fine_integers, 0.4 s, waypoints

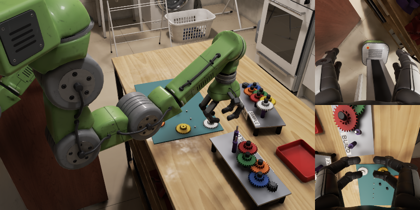R 453 -425 142, 0 0 -100, -65 76 0, 25, tips 18 -21 130, 18 20 130, -18 20 130, -18 -20 130. L 363 138 105, 0 0 -100, 0 -100 0, 126, tips 18 74 147, 18 -74 147, -18 -74 147, -18 74 147. Base. Camera -285 -589 762, 70 37 -61, 44 -90 -4
45284,-42498,14157,-10924,29432,9,2468,1843,-2104,13025,1842,1964,13008,-1842,1952,13014,-1842,-1953,13007,36294,13827,10549,31412,2,-31,12610,1842,7401,14657,1842,-7409,14653,-1842,-7409,14653,-1842,7409,14653,0,0,0

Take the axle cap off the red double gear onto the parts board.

42540,-52355,13590,-5039,31018,-114,2228,1843,-1973,13005,1842,1856,13007,-1842,1981,13030,-1842,-1983,13024,36296,13767,10560,31415,1,-15,12610,1842,7402,14656,1842,-7410,14652,-1842,-7410,14652,-1842,7410,14652,0,-3,1
